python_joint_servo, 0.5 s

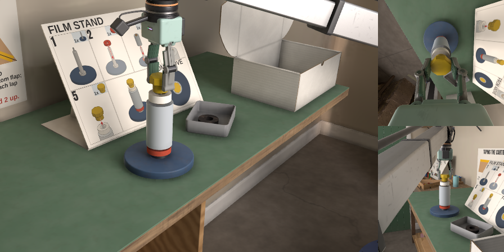R joints 32 105 269 270 0 -105 164, 870 -506 194, 0 0 -100, -27 -96 0, 43. Torso joints 567. Camera 1571 82 522, -73 -53 -43, -60 80 4
arm.servo_j([0.553, 1.838, 0.269, 0.270, 0.000, -1.839, 2.864])
arm.gripper.move(0.043)
torso.move(0.567)

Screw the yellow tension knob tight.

arm.servo_j([0.552, 1.838, 0.269, 0.270, -0.001, -1.839, 1.925])
arm.gripper.move(0.058)
